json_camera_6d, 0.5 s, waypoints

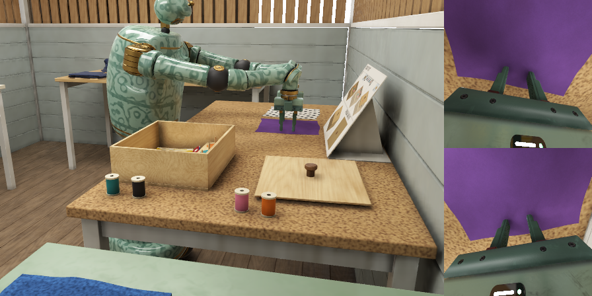R 262 -80 1609, 0 96 28, 98 5 -17, 37. L 297 -130 1777, 0 96 29, -98 -6 18, 40. Base. Camera 1202, 0 -96 -29
{"right": {"position": [0.262, -0.080, 1.609], "rotation": [0.183, -0.275, 0.944, 0.983, 0.055, -0.174], "gripper": 0.037}, "left": {"position": [0.297, -0.130, 1.777], "rotation": [-0.190, 0.280, -0.941, -0.982, -0.059, 0.180], "gripper": 0.040}, "base": [0.000, 0.000, 0.000]}

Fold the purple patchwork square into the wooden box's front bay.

{"right": {"position": [0.262, -0.075, 1.611], "rotation": [0.184, -0.275, 0.944, 0.983, 0.054, -0.176], "gripper": 0.037}, "left": {"position": [0.296, -0.124, 1.778], "rotation": [-0.191, 0.280, -0.941, -0.982, -0.056, 0.182], "gripper": 0.037}, "base": [0.000, 0.000, 0.000]}
